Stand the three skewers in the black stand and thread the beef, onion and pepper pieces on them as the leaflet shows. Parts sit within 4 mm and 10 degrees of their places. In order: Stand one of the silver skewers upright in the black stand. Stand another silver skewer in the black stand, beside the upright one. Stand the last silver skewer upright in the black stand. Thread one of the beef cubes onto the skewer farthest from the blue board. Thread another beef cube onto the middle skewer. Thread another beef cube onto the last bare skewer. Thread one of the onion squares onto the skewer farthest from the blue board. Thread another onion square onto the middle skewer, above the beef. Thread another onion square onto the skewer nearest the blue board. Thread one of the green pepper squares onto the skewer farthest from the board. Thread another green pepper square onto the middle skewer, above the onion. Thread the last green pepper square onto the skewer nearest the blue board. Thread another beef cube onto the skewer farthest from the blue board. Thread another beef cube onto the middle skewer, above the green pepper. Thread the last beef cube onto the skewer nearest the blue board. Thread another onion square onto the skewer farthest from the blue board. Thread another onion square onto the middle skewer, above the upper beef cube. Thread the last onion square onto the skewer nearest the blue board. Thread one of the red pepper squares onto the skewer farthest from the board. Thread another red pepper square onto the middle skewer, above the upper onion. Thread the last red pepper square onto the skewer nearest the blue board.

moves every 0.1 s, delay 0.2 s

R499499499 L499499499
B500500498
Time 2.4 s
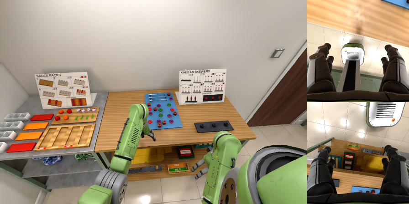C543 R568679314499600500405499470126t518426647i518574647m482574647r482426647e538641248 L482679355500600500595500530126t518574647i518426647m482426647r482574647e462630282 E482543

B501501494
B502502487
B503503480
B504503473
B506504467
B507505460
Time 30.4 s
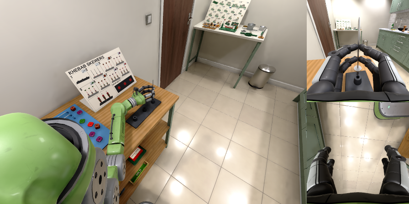C546 R635689251499600500413499549126t518426647i518574647m482574647r482426647e565643224 L497643413573500568568501427000t518509646i518493646m482493646r482509646e458639293 E529546

L500504499
L500504499
L500505499
L499507499
L499509499m500505498
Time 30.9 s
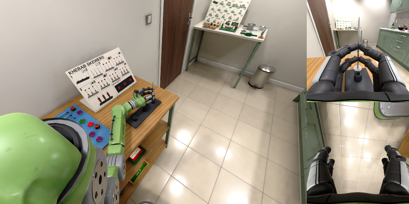C546 R635689251499600500413499549126t518426647i518574647m482574647r482426647e565643224 L497646413573500568568501427000t518509646i518493646m482493646r482509646e458640293 E529546

L499509499
L500508499
L500504500
L500502500
hold
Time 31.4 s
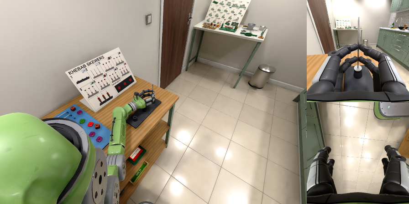C546 R635689251499600500413499549126t518426647i518574647m482574647r482426647e565643224 L497650413573500568568500427000t518509646i518493646m482493646r482509646e458640294 E529546

hold
L499499499
hold
hold
hold
L499500499t500498499i500503499m500503499r500496499
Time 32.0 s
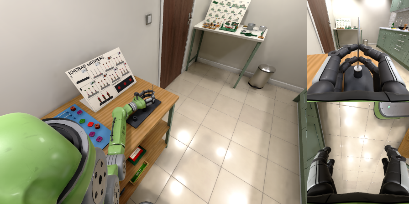C546 R635689251499600500413499549126t518426647i518574647m482574647r482426647e565643224 L497651413573500568568500427000t518509646i518493647m482493646r482509646e458641294 E529546

Lt500501500i500501500m500501500r500499500
Li500499500m500499500r500501500
L498499498t500502500i500498500m500498500r500502500
L492495492t500502500i500497500m500497500r500502500
L483491485499500501500t500503500i500497500m500497500r500503500
L468491481496499504500t500504500i500494500m500494500r500504500
L454493481492499507500
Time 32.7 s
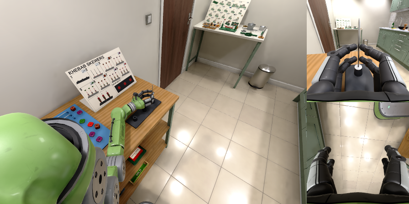C546 R635689251499600500413499549126t518426647i518574647m482574647r482426647e565643223 L494649410573501568568500427007t518512646i518490647m482490647r482512647e457641291 E529546

L446496481489499509500m500496500
L443498482487499511500t500501500
L442500483486498512500
L441499483485498513500m500499500
L441500483484498514500
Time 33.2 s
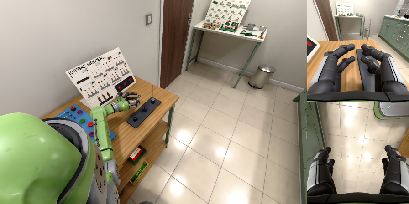C546 R635689251499600500413499549126t518426647i518574647m482574647r482426647e565643224 L466648401569526568571499429015t518515646i518485647m482485647r482515647e452638287 E529546

L441500483483498515500
L441500483482498515500
L441500483482498515500
L442501484482498516500
L442501484482498516500
